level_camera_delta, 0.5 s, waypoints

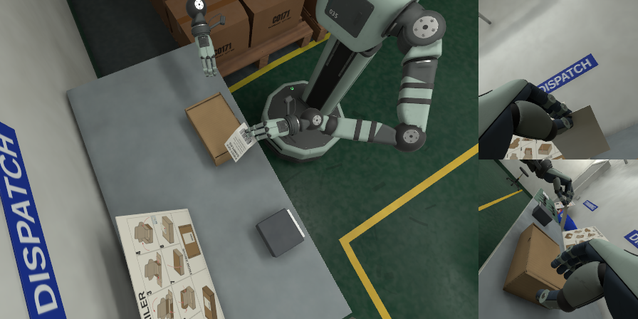R -75 836 610, 11 93 -35, 18 -37 -91, 35, tips 12 15 105, 18 63 105, 4 63 105, -10 64 102. L 52 769 334, -87 49 -11, 41 82 40, 0, tips 13 -34 104, 19 -42 106, 5 -45 104, -8 -36 47. Base. Camera 977, 3 95 31, 100 -3 0

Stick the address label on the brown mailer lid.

Rt500500500i500500500m500499500r500499500 L430510580501500500500t501495499i499506498m500502499r500500500 B500500500
